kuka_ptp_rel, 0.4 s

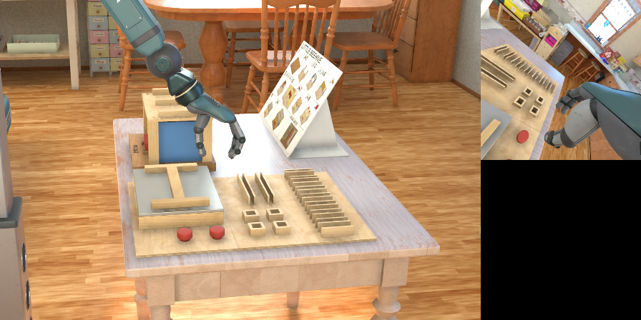R joints 99 33 113 -3 0, -9 -554 223, 0 0 -100, -15 -99 0, 48, tips 15 15 124, 24 79 125, 7 78 125. Torso joints 716. Base. Camera -1505 -318 804, 91 -18 -37, -18 -98 2

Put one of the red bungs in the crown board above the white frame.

PTP_REL {A1 -0.05, A2 8.37, A3 -0.98, A4 -7.41, A5 0.03}
GRIP(48.3)
